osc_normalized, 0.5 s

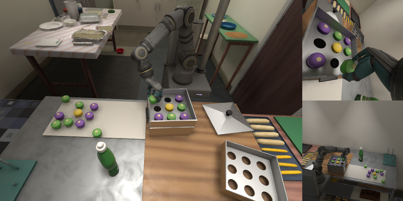R 390 -211 1067, 14 -10 -98, 57 82 0, 27, tips 13 11 104, 13 65 105, 5 37 55. Base. Camera 864 -237 1554, -69 2 -73, -2 100 4

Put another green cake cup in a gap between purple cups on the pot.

[-0.009, 0.068, -0.178, 0.004, -0.001, 0.070, 0.69, 0.000, 0.000, 0.000, 0.000, 0.000, 0.000, 0.000, 0.000, 0.000, 0.000, 0.000, 0.000]
